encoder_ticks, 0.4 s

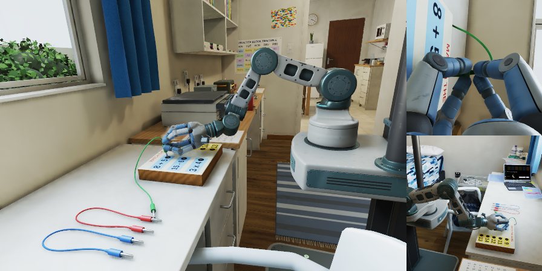R joints 97 -102 62 98 -45 -51 3, 626 54 856, 84 52 -15, 47 -54 70, 10, tips 0 -17 157, 12 0 154, 0 11 154, -19 0 158. Torso joints 529. Base. Camera 198 800 1140, 33 -90 -30, -94 -33 -5
3154,888,2752,3162,1535,1473,2079,10,0,-17,157,12,0,154,0,11,154,-19,0,158,529,0,0,2048

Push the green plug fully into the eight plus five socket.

3154,889,2754,3161,1534,1474,2079,21,0,-22,156,23,0,156,0,22,156,-22,0,156,529,0,0,2048
